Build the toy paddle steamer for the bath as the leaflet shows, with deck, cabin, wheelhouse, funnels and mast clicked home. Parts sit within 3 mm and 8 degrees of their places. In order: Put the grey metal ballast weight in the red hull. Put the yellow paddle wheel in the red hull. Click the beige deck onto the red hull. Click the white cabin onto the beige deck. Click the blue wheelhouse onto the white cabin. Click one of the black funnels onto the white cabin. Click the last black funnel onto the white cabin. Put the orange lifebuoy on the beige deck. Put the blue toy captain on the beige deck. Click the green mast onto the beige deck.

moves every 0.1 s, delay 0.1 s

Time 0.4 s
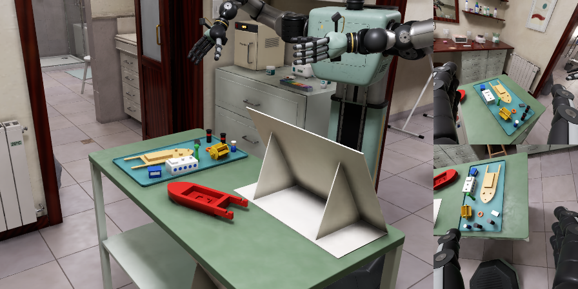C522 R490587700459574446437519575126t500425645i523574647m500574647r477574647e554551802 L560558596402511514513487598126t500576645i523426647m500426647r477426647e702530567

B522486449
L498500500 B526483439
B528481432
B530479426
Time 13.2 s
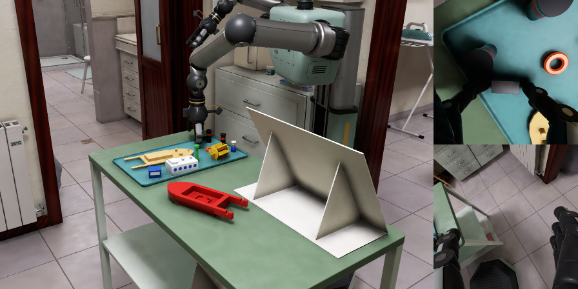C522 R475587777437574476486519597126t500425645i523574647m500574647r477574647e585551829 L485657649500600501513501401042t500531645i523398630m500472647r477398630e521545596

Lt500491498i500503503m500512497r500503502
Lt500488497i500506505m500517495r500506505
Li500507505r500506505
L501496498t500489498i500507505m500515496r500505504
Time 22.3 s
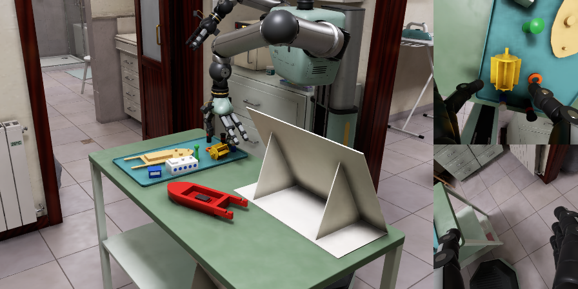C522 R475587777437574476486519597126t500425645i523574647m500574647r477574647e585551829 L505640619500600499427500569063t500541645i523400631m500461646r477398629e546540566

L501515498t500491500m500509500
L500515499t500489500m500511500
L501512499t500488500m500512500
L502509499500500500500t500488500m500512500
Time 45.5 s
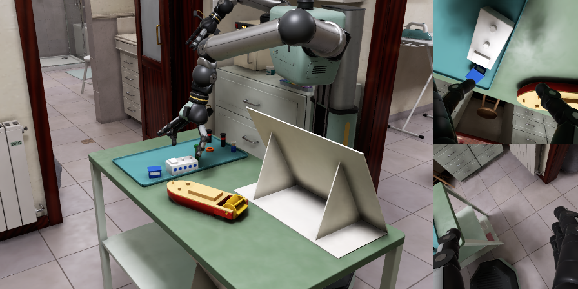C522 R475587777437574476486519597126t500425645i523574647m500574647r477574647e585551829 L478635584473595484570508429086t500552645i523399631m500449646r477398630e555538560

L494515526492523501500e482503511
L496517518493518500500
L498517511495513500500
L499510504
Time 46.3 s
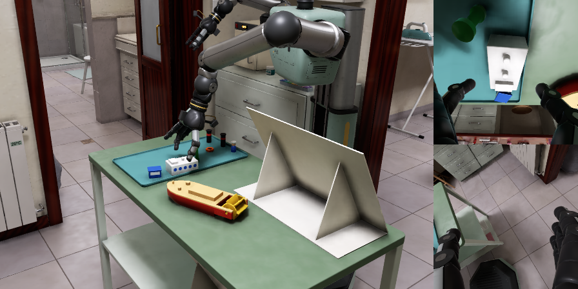C522 R475587777437574476486519597126t500425645i523574647m500574647r477574647e585551829 L475644593467593482547499412086t500552645i523399631m500449646r477398630e548540564

hold
L500500500t500498500i500498498m500503500
L500505499t500494500m500506500
L500511499t500491500m500509500
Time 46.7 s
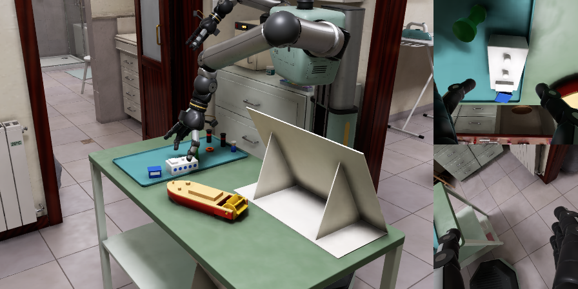C522 R475587777437574476486519597126t500425645i523574647m500574647r477574647e585551829 L475644593468593482547499412082t500551644i523400631m500451646r477398630e547541564

L501516500t500489500m500511500
L501518500m500512500e497519498
L501515500t500494500m500512500e500519496
L501510499t500494500m500505500e500511498
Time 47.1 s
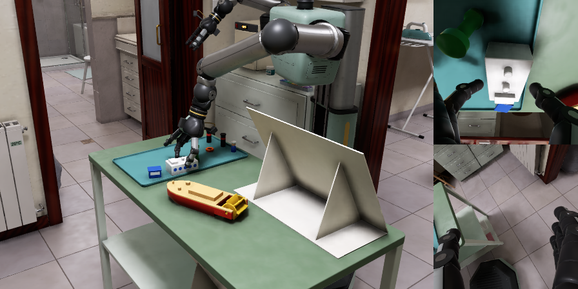C522 R475587777437574476486519597126t500425645i523574647m500574647r477574647e585551829 L475652593468593482547499412060t500541645i523400631m500464646r477398630e546547564

L501504499t500492500m500505500e499504500
Lt500495500m500499500e500501500
Lt500495500
Lt500496500m500507499
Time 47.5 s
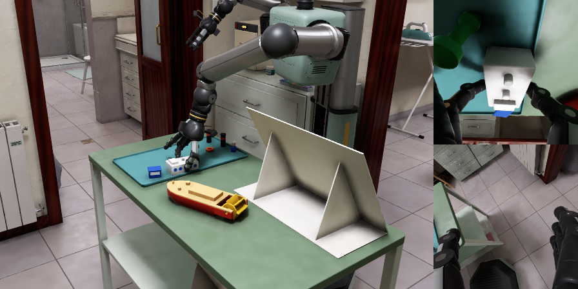C522 R475587777437574476486519597126t500425645i523574647m500574647r477574647e585551829 L474653593468593482547499412053t500536645i523400631m500466646r477398630e546548563

Lt500485497i500501500m500524494r500502502
Lt500475493i500503503m500539486r500505505
L501498500t500473491i500506505m500539484r500508506
L501491500t500473492i500506504m500537486r500507506
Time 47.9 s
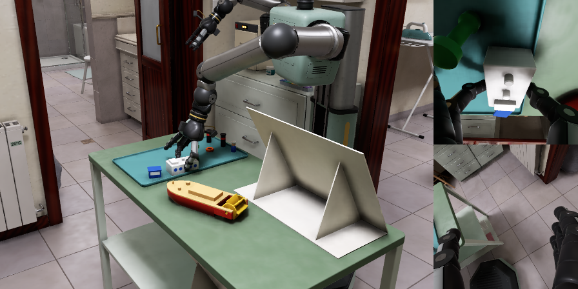C522 R475587777437574476486519597126t500425645i523574647m500574647r477574647e585551829 L475653593468593482547499412047t500534645i523404635m500469646r477403634e546548563

L501484499t500477494i500506504m500533489r500506505
L500480492t500479495i500505503m500531490r500507504
L498480484500501500500t500481495i500507504m500529491
L498480472501506500500t500482496i500507504m500527492
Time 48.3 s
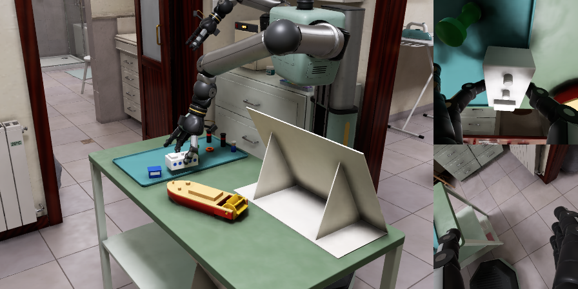C522 R475587777437574476486519597126t500425645i523574647m500574647r477574647e585551829 L474645590468593482546499411048t500534644i523411639m500469646r477412641e549545562

L499480462501512500500t500483496i500507504m500526492e529493483
L502481455502518500500i500506503
L505482451503522501500i500505502m500525493e542506478
L510485449503524501500i500504502e542510480
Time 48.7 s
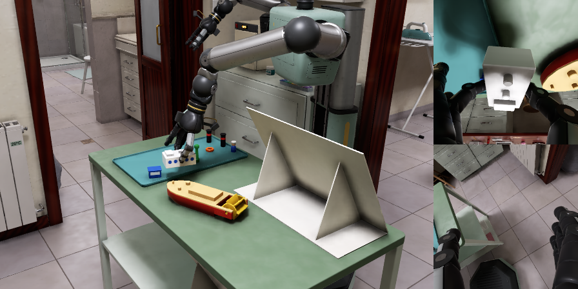C522 R475587777437574476486519597126t500425645i523574647m500574647r477574647e585551829 L474637572465593494523502403048t500534644i523419644m500469646r477416643e565544553

L514488449502526501500t500484497i500503501e535506486
L517491451500528501500
L520493452499529501500
L524496456498528501500e519508494
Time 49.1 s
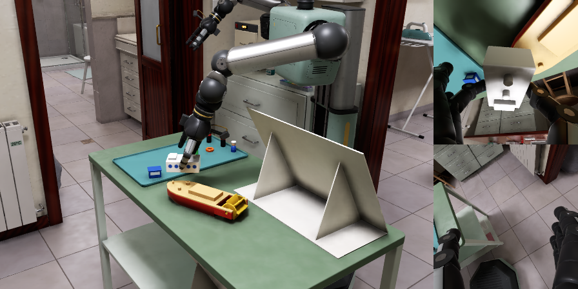C522 R475587777437574476486519597126t500425645i523574647m500574647r477574647e585551829 L481634551465593510482504402048t500534645i523422645m500469646r477416643e579546548

L528499459497526501500m500524493
L529505466497522500500
L526508473498517501500e507508498
L520511482499512501500
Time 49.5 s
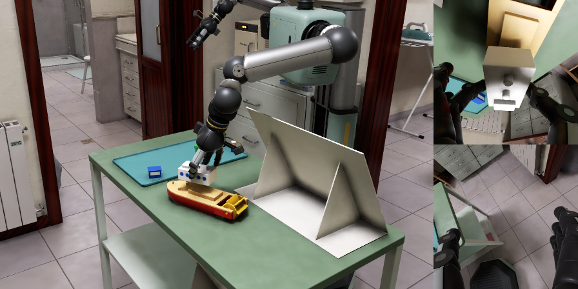C522 R475587777437574476486519597126t500425645i523574647m500574647r477574647e585551829 L492635536468593519451501413048t500534645i523422645m500469646r477416643e584549546

L513512490499508500500
L506507497
hold
L501499501
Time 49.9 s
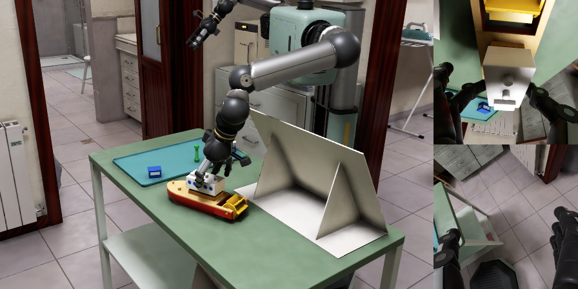C522 R475587777437574476486519597126t500425645i523574647m500574647r477574647e585551829 L495639533469593520445500416048t500534645i523422645m500469646r477416643e585551546

L501499500500501500500
L501499500
L501499501500500500500
hold
hold
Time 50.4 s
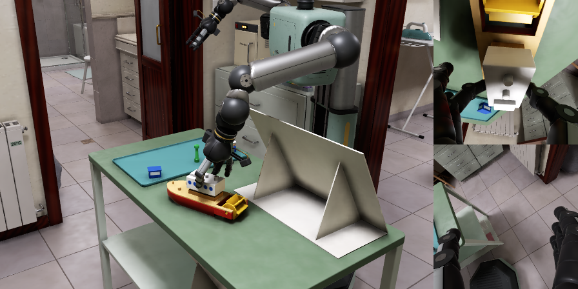C522 R475587777437574476486519597126t500425645i523574647m500574647r477574647e585551829 L495639533470593521445500417048t500534645i523422645m500469646r477416643e585551546

L500500502499500499500
L500502503498501498500
L501504503
L501504501
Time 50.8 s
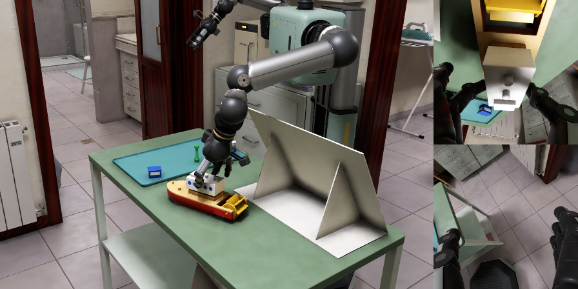C522 R475587777437574476486519597126t500425645i523574647m500574647r477574647e585551829 L495640534471594519444500417048t500534645i523422645m500469646r477416643e584551546

L501504500
L501504500
L501505500
L501505501
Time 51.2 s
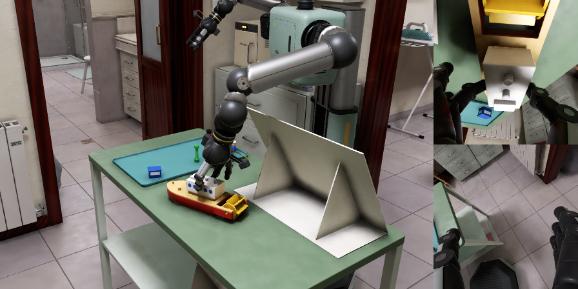C522 R475587777437574476486519597126t500425645i523574647m500574647r477574647e585551829 L495642534471594519444500417048t500534645i523422645m500469646r477416643e583551546

L501505501
L501504501
L501505501
L501507500
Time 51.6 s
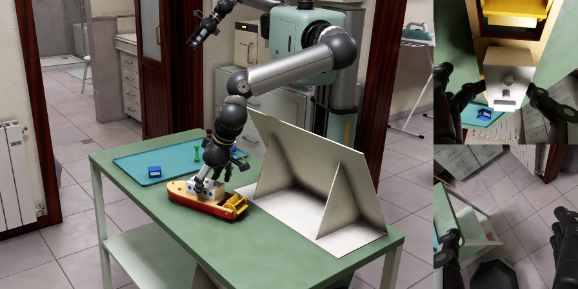C522 R476587777437574476486519597126t500425645i523574647m500574647r477574647e585551829 L495644534471594519444500417048t500534645i523422645m500469646r477416643e583552546

L501509500
L501510501
L501510501
L500500499500500500500t500483496m500526493
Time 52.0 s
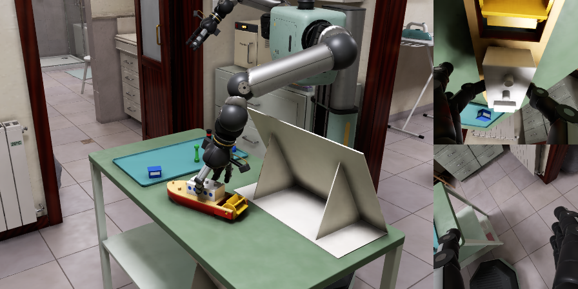C522 R476587777437574476486519597126t500425645i523574647m500574647r477574647e584551829 L495644534470594519444499417048t500534645i523422645m500469646r477416643e583553546

L501500500500500499500
hold
hold
hold
